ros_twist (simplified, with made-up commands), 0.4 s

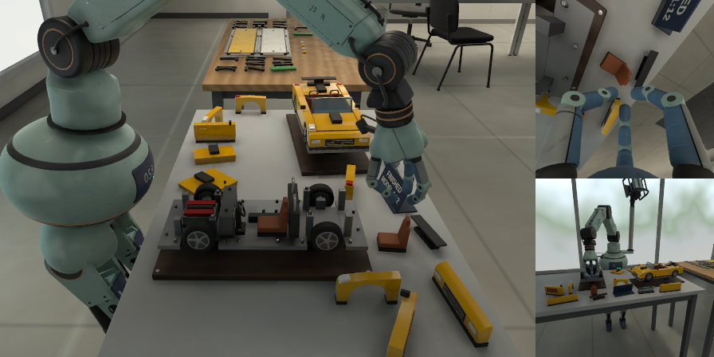R 623 -242 122, 24 1 -97, 97 2 24, 22, tips 0 -19 144, 16 9 144, -16 9 144. Base. Camera 390 -942 550, -2 87 -49, 100 2 0

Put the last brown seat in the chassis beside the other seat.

twist: {linear: {x: 0.014, y: 0.009, z: -0.067}, angular: {x: -0.03, y: -0.02, z: -0.20}}
gripper: {position: 0.033}
thumb: {thumb_x: 0.000, thumb_y: -0.025, thumb_z: 0.010}
index: {index_x: 0.028, index_y: 0.017, index_z: 0.014}
middle: {middle_x: -0.028, middle_y: 0.015, middle_z: 0.014}
cmd_vel: {linear: {x: 0.000, y: 0.000}, angular: {z: 0.000}}
